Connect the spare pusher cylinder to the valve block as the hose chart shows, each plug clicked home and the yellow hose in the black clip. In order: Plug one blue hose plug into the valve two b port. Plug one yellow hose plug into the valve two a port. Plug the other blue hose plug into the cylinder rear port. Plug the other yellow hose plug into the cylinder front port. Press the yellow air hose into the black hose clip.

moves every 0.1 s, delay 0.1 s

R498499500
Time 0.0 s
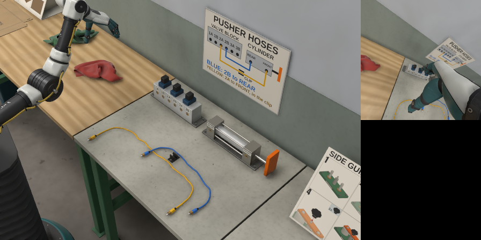C543 R425740624500600500588500548096t515488623i521606624m504606625r487607622l472604602e381749560

Rm500498500
Ri498500500m500481499r500489501l500498501
Ri496500500m500456485r500458494l502476507
Ri495500500m502446462r502437467l506446496
Rm502461457r503452448l507440467
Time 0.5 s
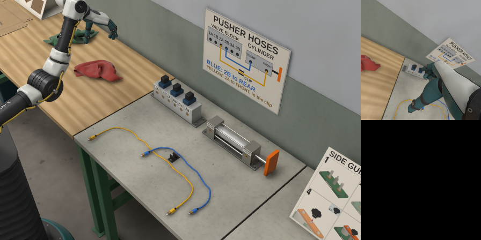C543 R425740624500600500588500548085t515488623i518605624m504570616r487574619l473587608e381749560

R499498500i498500500m502484471l504464455
Rl501491467
Rm500499494l500501486
Rm500500495r500500495l501501494
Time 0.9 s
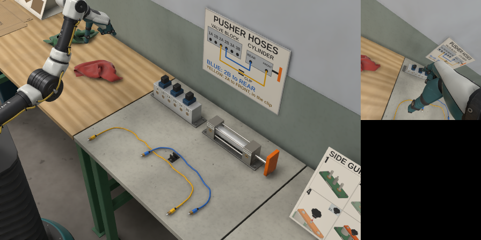C543 R425740624500600500588500548071t515488623i515605624m506543578r490540571l478538564e381749560

R498496500
R497489499r500500498e499491499
R497481499500500499500r500500499e498482498
R497474499e498475498
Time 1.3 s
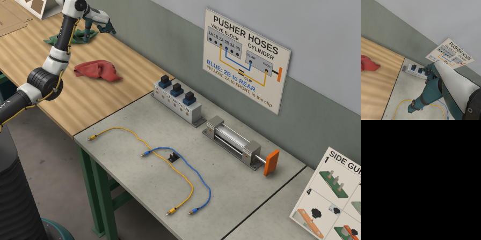C543 R424738624500600500588500548072t515488623i515606624m506543574r490540567l479539560e381747560

R497474500e499472497
R499477500e499475497
R500479500e498477498
R499477500e498477498
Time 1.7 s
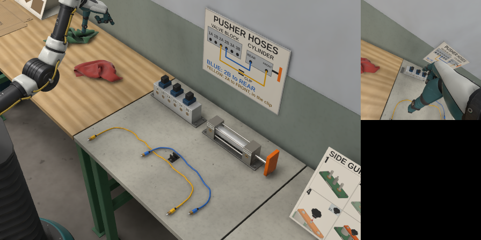C543 R424728624500600500588500548072t515488623i515606624m506543574r490540566l479539559e380736559

R497473500500501499500e497474499
R496473499e497475499
R496473499500500499500e498476499
R497475499e499478499
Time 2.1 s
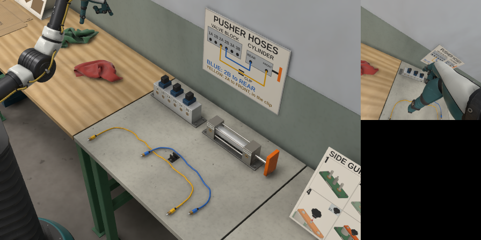C543 R424717624501600500588499547072t515488623i515606624m506543574r490540566l479539559e379726559

R498480500e499483500
R499489500
hold
R498501500500500500500
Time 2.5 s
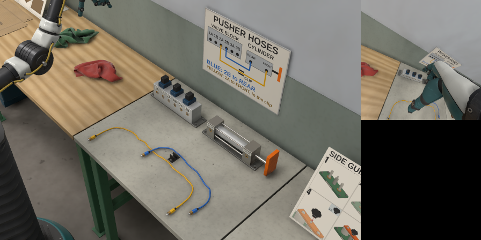C543 R424710623502600500588498547072t515488623i515606624m506543574r490540566l479539559e379718558

hold
hold
hold
R514507494503504498500t500506502i500494502
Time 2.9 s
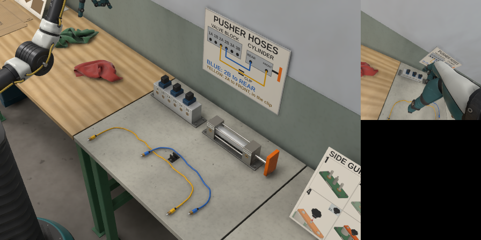C543 R423711623502600500588498547072t515488623i515606624m506543574r490540566l479539559e379719558

R532517488506508496500t500512502i500489502
R545527482507511494500t500511501i500488501
R548530479508512492500t500510499i500489497
R551535474509514490500t500508495i500490491
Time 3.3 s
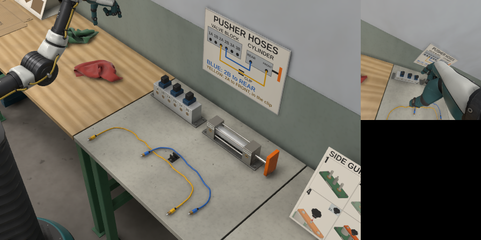C543 R437719618509599507593489536053t515500625i515592626m506543574r490540566l479539559e382727556

R550537471510514488500t500510489i501488483
R550540466510514486500t501511484i501490486
R550544463510513485500t501510487i501491492
R548547458510513484500t501512492i501490498
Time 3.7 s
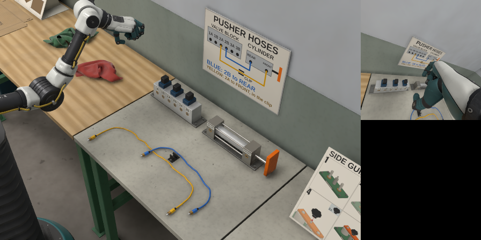C543 R460736605528594517594469515031t517514611i516577609m506543574r490540566l479539559e384748548

R545549454510512482500t500510497i501490499
R540551450510510481500t501510499i501495500
R534552447510508480500t500503500i500498499
R525554444509505479500t500505498i501491496m500500498r500501498l500501498
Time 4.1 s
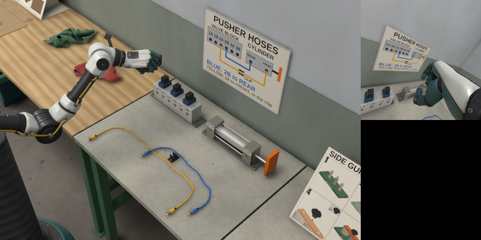C543 R479756585554581523584446495014t517526606i518567608m506543574r490540566l479539559e382771531

R517553444508501480500t500499500i500498500m500500501r500501500l500501500
R509551446507497481500t501501501m500500501l500500501
R503546449505494483500t501507498i501495499m500501500r500500499l500499500
R497542452503491486500t500501500i500501501m500501500r500499500l500499501
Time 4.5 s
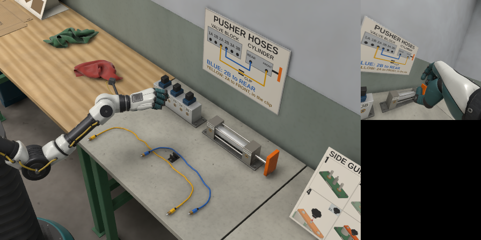C543 R486778562573561531566426488010t518528606i518564607m506543574r490541566l479539559e375789505

R494538455501490488500
R492532460500489491500m500500501r500500501
R491526466499488494500
R494515479499492496500
